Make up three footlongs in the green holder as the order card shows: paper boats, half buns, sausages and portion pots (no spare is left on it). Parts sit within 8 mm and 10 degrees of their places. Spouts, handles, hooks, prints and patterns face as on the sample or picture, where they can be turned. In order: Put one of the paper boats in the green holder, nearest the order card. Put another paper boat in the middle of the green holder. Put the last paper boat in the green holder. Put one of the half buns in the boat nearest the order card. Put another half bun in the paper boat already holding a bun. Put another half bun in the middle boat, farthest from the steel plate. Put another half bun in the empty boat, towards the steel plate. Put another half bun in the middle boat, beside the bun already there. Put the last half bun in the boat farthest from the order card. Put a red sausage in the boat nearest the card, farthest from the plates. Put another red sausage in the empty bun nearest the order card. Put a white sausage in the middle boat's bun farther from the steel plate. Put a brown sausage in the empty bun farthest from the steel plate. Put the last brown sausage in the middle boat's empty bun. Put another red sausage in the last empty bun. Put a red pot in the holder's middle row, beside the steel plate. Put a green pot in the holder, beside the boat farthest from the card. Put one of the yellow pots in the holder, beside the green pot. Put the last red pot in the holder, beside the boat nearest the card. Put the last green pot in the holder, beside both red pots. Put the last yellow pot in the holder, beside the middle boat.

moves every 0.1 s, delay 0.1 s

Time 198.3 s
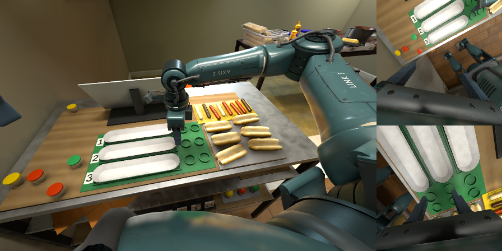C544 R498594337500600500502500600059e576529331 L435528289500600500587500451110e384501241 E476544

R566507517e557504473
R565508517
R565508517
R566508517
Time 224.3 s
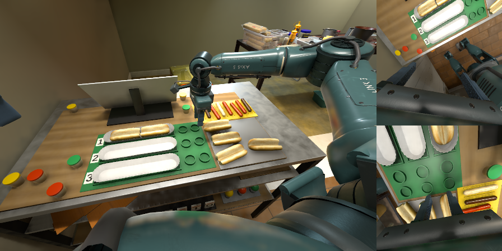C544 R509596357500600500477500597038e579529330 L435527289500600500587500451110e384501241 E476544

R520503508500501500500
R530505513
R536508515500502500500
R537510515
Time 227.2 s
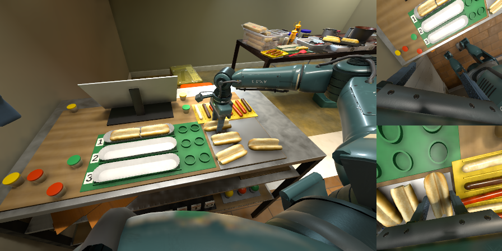C544 R529608366500600500478500598048e590535324 L435527289500600500587500451110e384500241 E476544

R474467490
R457473485500500499497
R444485480500500499496
R438494478500500500509
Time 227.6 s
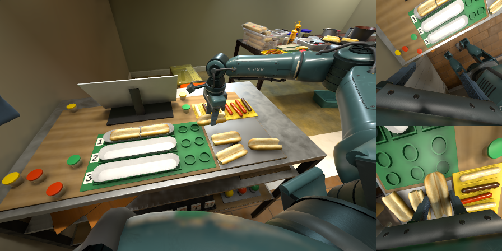C544 R512597359501600500478500598045e580530329 L435527289500600500587500451110e384500241 E476544

R436498477500501500497
R435500476e447496513
R435500476e444496509
R436500477e442500505
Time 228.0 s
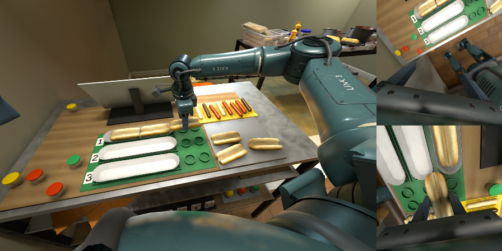C544 R488597350501600500479500598044e557529335 L435527289500600500587500451110e384500241 E476544

R436500477e441502500
R436500477e440503495
R436500477500501501500e439502489
R438500478e440503484
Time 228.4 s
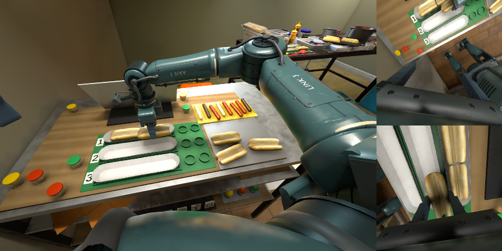C544 R460597339501600499479501598044e531530333 L435528289500600500587500451110e384501241 E476544

R444501480e445505481
R460504486e461506484
R476508492501500501500e476507489
R489512497e490508495
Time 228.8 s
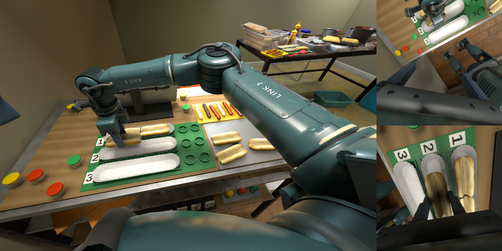C544 R439598332501600499480501598044e513533326 L435527289500600500587500451110e384501241 E476544

R497513500e496508499
R500510501e499505500
R501506500e500505501
Re500503501
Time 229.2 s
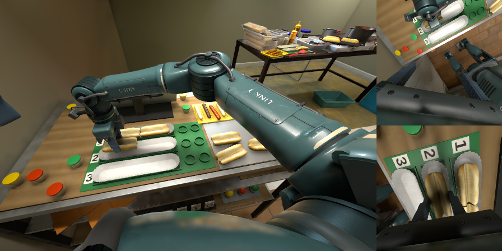C544 R437603331500600500480500598044e512535326 L435527289500600500587500451110e384500241 E476544

hold
hold
hold
R501502500
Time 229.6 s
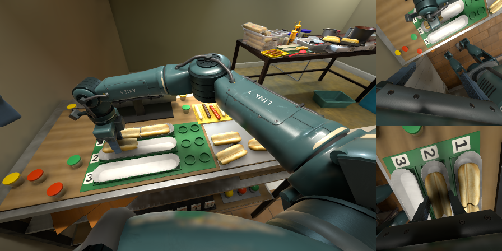C544 R437603331500600500480500598044e512536326 L435527289500600500587500451110e384501241 E476544

R501505500
R501508500
R500510500
R500510500
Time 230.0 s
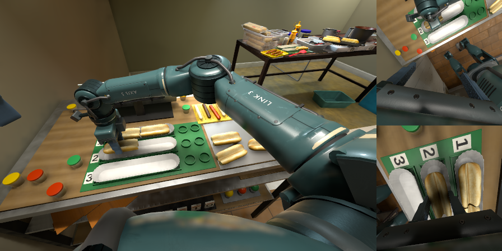C544 R437606331500600500480500598044e512537326 L435527289500600500587500451110e384501241 E476544

R500508500
hold
R500502500500500500514
hold
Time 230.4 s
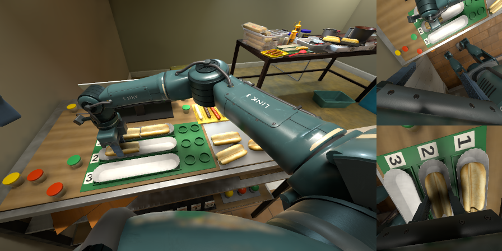C544 R437609331500600500480500598046e512539326 L435527289500600500587500451110e384501241 E476544

hold
hold
hold
hold
R501494500
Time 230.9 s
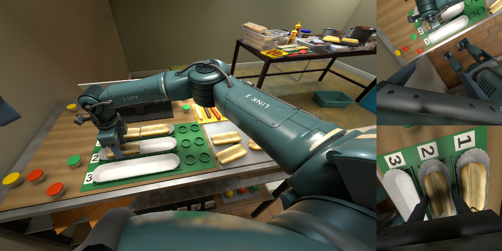C544 R437609331500600500480500598058e512539326 L435527289500600500587500451110e384501241 E476544

R503487500
R514478499500499500500
R528474499500498500500
R546481499500497500500
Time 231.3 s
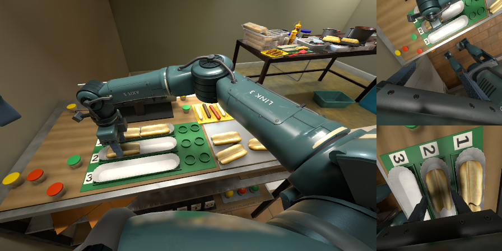C544 R444600331500600500479500598058e519533329 L435527289500600500587500451110e384501241 E476544

R561491499500496499500
R569498498499495499500
R571500498499495500500e568491508
R572500498499495500500
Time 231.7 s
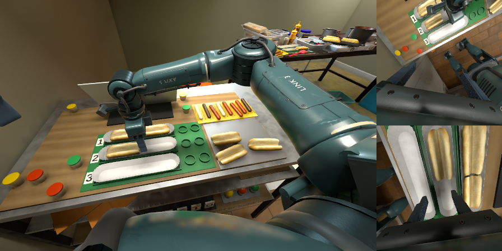C544 R472598331499600501472499596058e546528335 L435527289500600500587500451110e384501241 E476544

R572500497499495499500
R572501497499495499500
R571501498500494499500
R571501498500494499500
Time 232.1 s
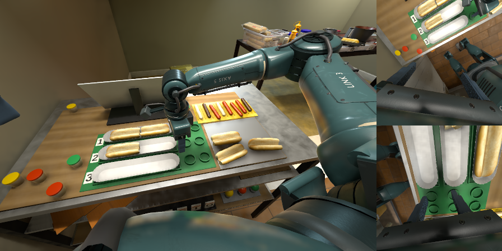C544 R502597330499600500465499594058e577528330 L435527289500600500587500451110e384500241 E476544

R571501498499495499500e569505465
R568501498499495500500e564507458
R562501498500496500500
R546504498500497499500
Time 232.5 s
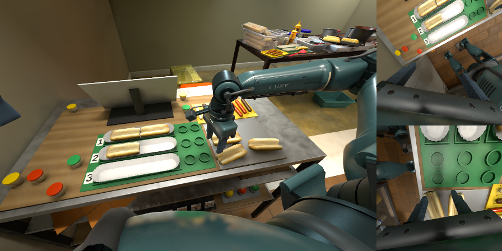C544 R528598330499600500458499591058e605532313 L435527289500600500587500451110e384501241 E476544

R528507499499498499500
R513510500499499499500
R504512501
R501510500
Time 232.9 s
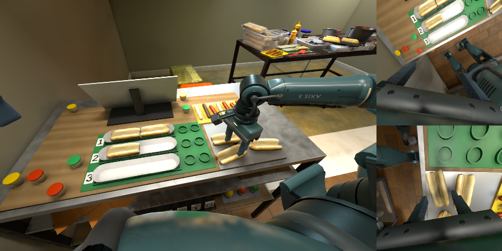C544 R539601329500600500456500590058e610535307 L435528289500600500587500451110e384501241 E476544

R500506500
hold
hold
hold
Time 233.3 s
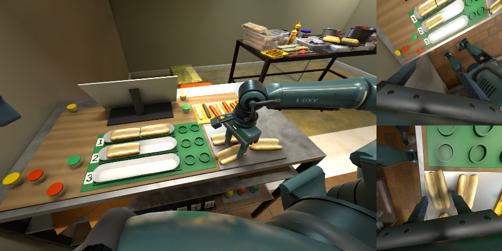C544 R539604329500600500456500590058e610535308 L435528289500600500587500451110e384501241 E476544

R501503500
R502506500
R502511499
R501515499
R500515500
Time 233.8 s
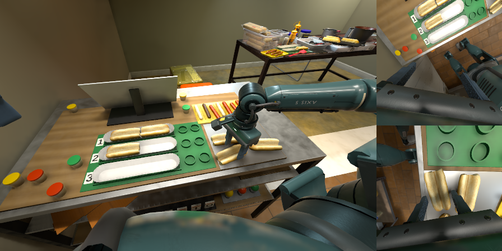C544 R539608329500600500456500590058e610536308 L435528289500600500587500451110e384501241 E476544

R500512500500500500497
hold
R500501500
R500499500500500500497
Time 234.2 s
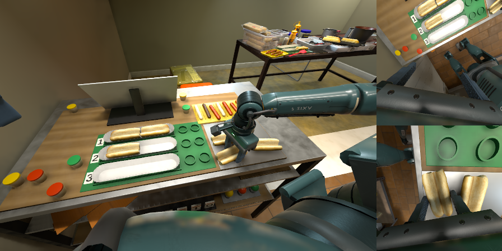C544 R539611329500600500456500590055e610537308 L435528289500600500587500451110e384501241 E476544

hold
R500500500500500500497
hold
hold
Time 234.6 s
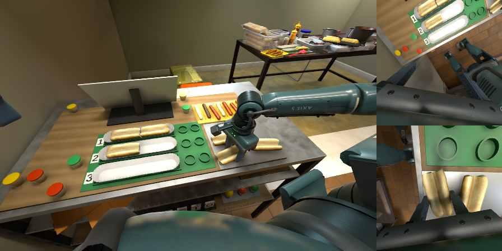C544 R539611329500600500456500590049e610537308 L435528289500600500587500451110e384501241 E476544

R500500500500500500497
hold
hold
R500495500
R498487500500500500497
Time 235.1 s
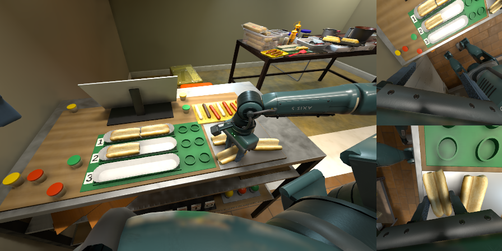C544 R539611329500600500456500590047e610537308 L435528289500600500587500451110e384501241 E476544

R491475499500501500496
R480467497500502500509
R462473494500504500497e471484528
R445484492500506499500e452481542
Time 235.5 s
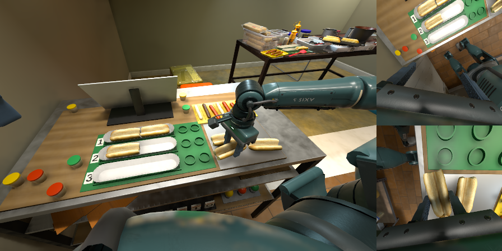C544 R530599328500600500459500591045e604532314 L435527289500600500587500451110e384501241 E476544

R434493491500507499500e436484546
R429499489500507500496e430488540
R428501489501508501509
R429500489501508501497
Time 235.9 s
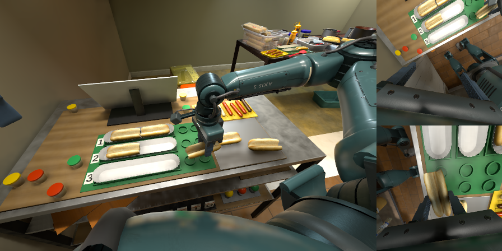C544 R501596323501600500470500595043e574526331 L435527289500600500587500451110e384500241 E476544

R431500489500507501509
R437502490500507501500
R454505494500505501500
R472508497500503501500
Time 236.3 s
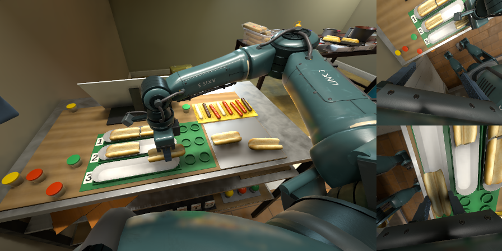C544 R476597318501600500478500598043e547527335 L435527289500600500587500451110e385500241 E476544

R488512499
R497513500
R500510501
R500506501
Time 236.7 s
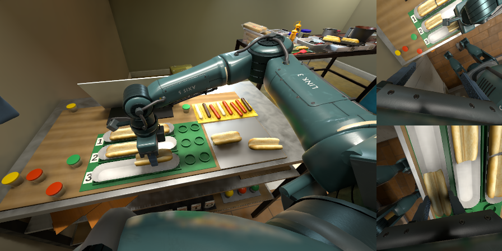C544 R471602318500600500480500598044e543530335 L435527289500600500587500451110e384500241 E476544

hold
hold
R501500500
hold
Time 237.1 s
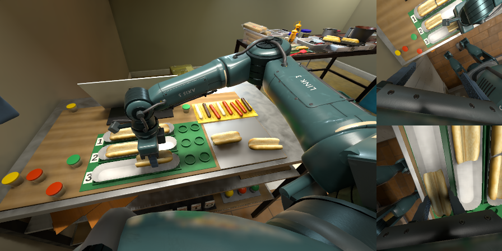C544 R472603318500600500480500598044e543530335 L435527289500600500587500451110e384500241 E476544

hold
R500502500
R501504500
R501507500
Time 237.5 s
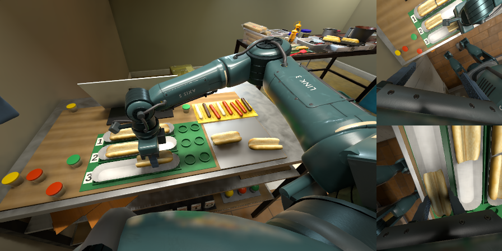C544 R472603318500600500480500598044e544531335 L435527289500600500587500451110e384500241 E476544

R501509500
R500508500500499500500
R500507500
R500505500
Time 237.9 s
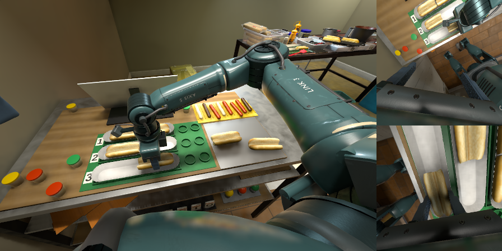C544 R472607318500600500479500598044e543533335 L435527289500600500587500451110e384500241 E476544

R500502500500500500514
hold
R500500500
hold
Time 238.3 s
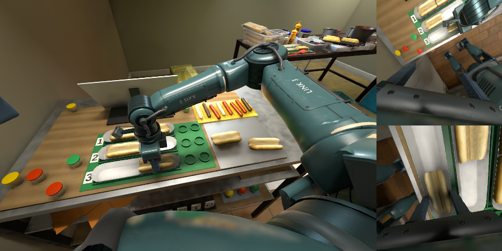C544 R472608318500600500479500598058e543533335 L435527289500600500587500451110e384500241 E476544

hold
hold
R501494500e498493499
R503487501
R511478505
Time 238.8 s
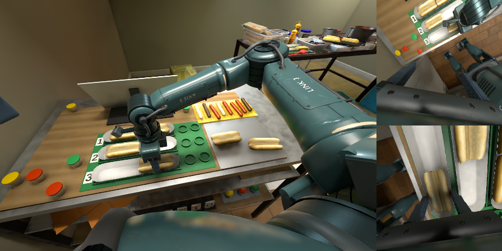C544 R473604318500600500479500598058e544531335 L435527289500600500587500451110e384500241 E476544

R522474510
R537481517500501500500
R549492521
R555498524
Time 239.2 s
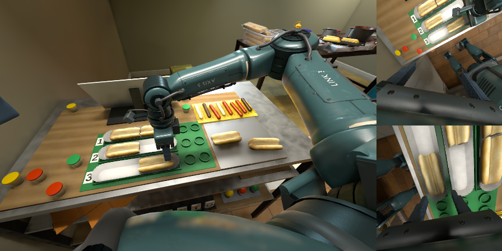C544 R490597326500600500480500598058e561527334 L435527289500600500587500451110e384500241 E476544

R556500524e558499486
R556501524
R556501524
R557500525500501499500
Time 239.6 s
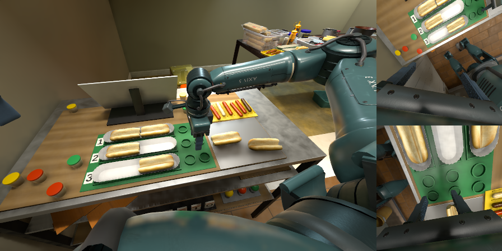C544 R512598336500600500480500598058e586529327 L435527289500600500587500451110e384500241 E476544

R556500525
R551500522
R543501518
R528503513500500500500
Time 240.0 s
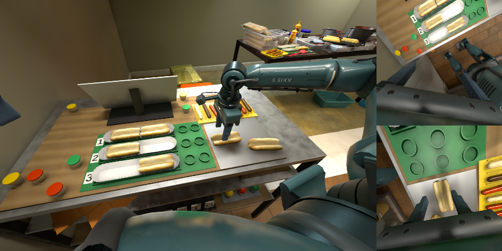C544 R535598346500600500481500598058e603532315 L435527289500600500587500451110e384500241 E476544

R515507507
R505510503
R501512501
R499509500
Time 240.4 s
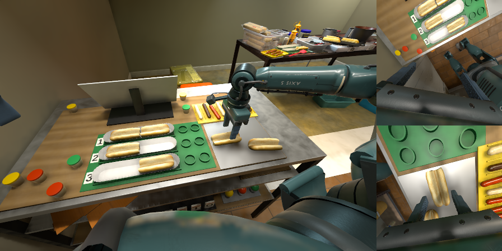C544 R538602348500600500481500598058e605534314 L435527289500600500587500451110e384500241 E476544

R500505500
R500502500
hold
hold
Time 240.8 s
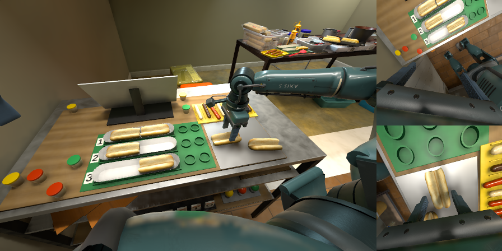C544 R538603348500600500481500598058e604534314 L435527289500600500587500451110e384500241 E476544

R500503500e500497500
R500507500
R500512500
R500516499
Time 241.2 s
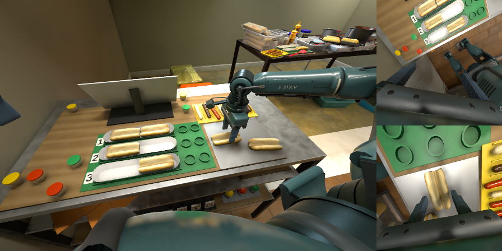C544 R538607347500600500481500598058e604534314 L435527289500600500587500451110e384500241 E476544

R500515500
R500511500500499500497
hold
R500501500500500500496
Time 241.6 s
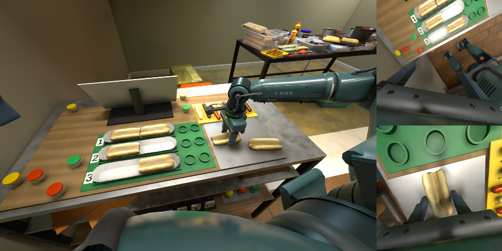C544 R538611347500600500480500598055e603535315 L435527289500600500587500451110e384500241 E476544

hold
R500499500500500500497
hold
R500500500500500500497
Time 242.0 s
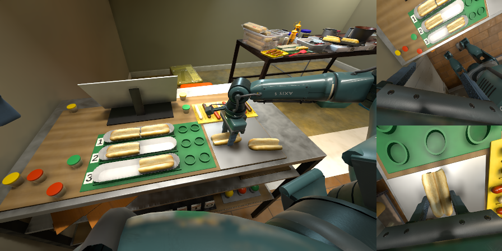C544 R538611347500600500480500598050e603535315 L435527289500600500587500451110e384500241 E476544

R500500500
hold
hold
R499494500500500500497
R497487499500500500496
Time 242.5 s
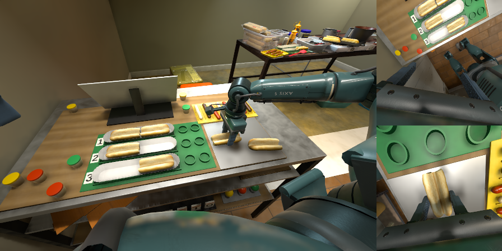C544 R538611347500600500480500598048e603535315 L435527289500600500587500451110e384500241 E476544

R488474498500500500509
R476465497500500500497
R460469495e474484520
R448480494
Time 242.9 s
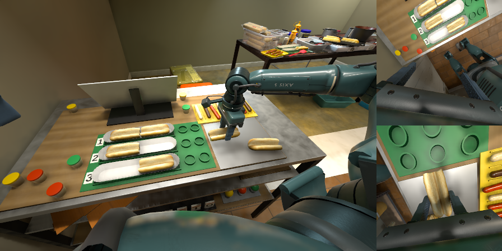C544 R530599346500600500480500598045e597531319 L435527289500600500587500451110e384501241 E476544

R442490493
R440497492
R439500493
R439501493e444494518
